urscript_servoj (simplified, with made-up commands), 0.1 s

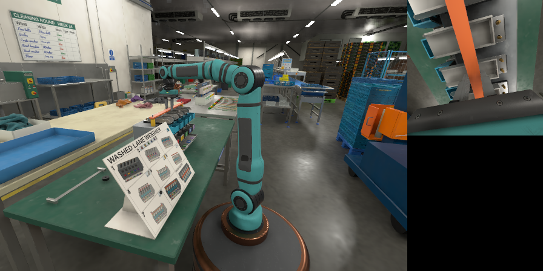R joints -35 1 92 0 86 64, 563 354 257, 0 1 -100, 48 88 1, 25. Base. Camera -708 437 531, 91 -23 -34, -23 -97 2
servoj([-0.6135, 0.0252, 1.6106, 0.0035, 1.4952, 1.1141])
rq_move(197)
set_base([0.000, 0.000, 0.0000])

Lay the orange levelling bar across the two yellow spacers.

servoj([-0.6120, 0.0276, 1.6161, 0.0040, 1.4875, 1.1122])
rq_move(220)
set_base([0.000, 0.000, 0.0002])
